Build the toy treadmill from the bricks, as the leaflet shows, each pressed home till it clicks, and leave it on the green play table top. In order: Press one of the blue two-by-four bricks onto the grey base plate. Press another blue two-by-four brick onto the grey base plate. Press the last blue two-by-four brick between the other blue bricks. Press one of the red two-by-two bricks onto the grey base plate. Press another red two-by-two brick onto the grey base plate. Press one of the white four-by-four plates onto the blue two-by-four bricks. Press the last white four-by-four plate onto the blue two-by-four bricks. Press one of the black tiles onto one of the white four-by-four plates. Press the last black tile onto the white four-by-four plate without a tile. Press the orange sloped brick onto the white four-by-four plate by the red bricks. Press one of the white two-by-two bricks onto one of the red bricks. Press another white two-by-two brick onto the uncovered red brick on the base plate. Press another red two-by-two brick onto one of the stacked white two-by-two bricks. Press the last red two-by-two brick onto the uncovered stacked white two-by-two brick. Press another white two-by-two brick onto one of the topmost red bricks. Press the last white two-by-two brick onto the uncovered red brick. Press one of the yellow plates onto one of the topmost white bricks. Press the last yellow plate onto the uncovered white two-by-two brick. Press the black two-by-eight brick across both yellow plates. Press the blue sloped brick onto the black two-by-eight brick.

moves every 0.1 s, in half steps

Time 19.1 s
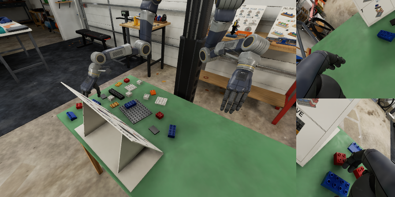C540 R415631408500600500443500418059t515510624i524584625m506583625r490540566l479539559e487583480 L581601363500600500557500582096t515512623i521394624m504394625r487393622l472396602e588584451

R502498501
R502502501t500506501i500495501m500496501
R503514500t500514500i500488500m500489500
R503526500t500512500i500488500m500488500
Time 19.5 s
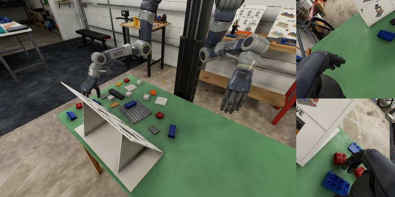C540 R415632408500600500442500418048t515516624i524579626m506579625r490540566l479539559e487583480 L581601363500600500557500582096t515512623i521394624m504394625r487393622l472396602e588584451

R503528503t500511500i500487500m500488500
R502520501t500509500i500493500m500490500
R502510501t500504500i500494500m500495500
Rt500504499i500496499m500498499
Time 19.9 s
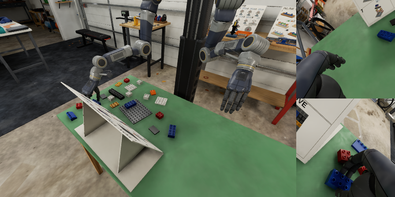C540 R415636408500600500442500418028t515524625i524568626m506567626r490540566l479539559e487583480 L581601363500600500557500582096t515512623i521394624m504394625r487393622l472396602e588584451

Rt501518494i499491497m500493496r500500497l500501498
Rt503530489i498485495m500487494l500500497
R502492501t504533487i498483494m499485494r500500497l501500497
R502480501t504533487i498482494m499484494r500500497l501501498
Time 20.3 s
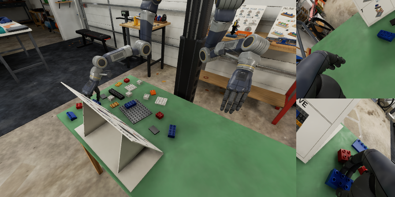C540 R415636408500600500443500418026t515526624i524567625m506567624r490540564l479539557e487583481 L581601363500600500557500582096t515512623i521394624m504394625r487393622l472396602e588584451

R502464501r500500497l501501498
R502460501r500500497l500500498
R502472501t503532488r500500497l500500498
Rt503530489i497483495m500485494l500500498
